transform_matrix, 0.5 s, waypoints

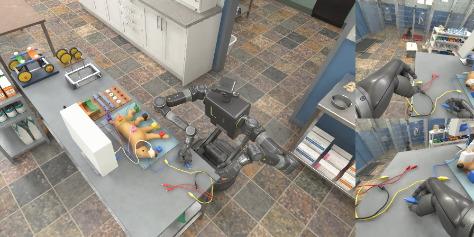R 496 82 14, 18 68 -71, 97 -25 0, 10, tips 15 29 125, 15 64 125, 6 44 74, -10 40 66, -22 40 59. L 503 300 253, 23 -63 -74, -94 -34 0, 10, tips 15 -29 125, 15 -64 126, 6 -44 74, -10 -40 66, -22 -39 60. Base. Camera 1150 592 1446, -47 -45 -76, -73 68 5
right matrix: 0.172 0.969 0.177 0.496 0.688 -0.247 0.683 0.082 0.705 0.004 -0.709 0.014; gripper: 0.010; thumb: 0.015 0.029 0.125; index: 0.015 0.064 0.125; middle: 0.006 0.044 0.074; ring: -0.010 0.040 0.066; little: -0.022 0.040 0.059
left matrix: 0.253 -0.939 0.232 0.503 -0.699 -0.343 -0.627 0.300 0.669 -0.003 -0.743 0.253; gripper: 0.010; thumb: 0.015 -0.029 0.125; index: 0.015 -0.064 0.126; middle: 0.006 -0.044 0.074; ring: -0.010 -0.040 0.066; little: -0.022 -0.039 0.060
base: 0.000 0.000 0.000

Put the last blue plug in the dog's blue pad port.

right matrix: 0.173 0.969 0.177 0.496 0.688 -0.248 0.682 0.082 0.705 0.004 -0.709 0.014; gripper: 0.000; thumb: 0.015 0.037 0.125; index: 0.015 0.057 0.125; middle: 0.006 0.044 0.075; ring: -0.010 0.040 0.065; little: -0.021 0.039 0.059
left matrix: 0.253 -0.939 0.232 0.503 -0.700 -0.343 -0.627 0.300 0.668 -0.003 -0.744 0.252; gripper: 0.009; thumb: 0.014 -0.029 0.124; index: 0.016 -0.065 0.125
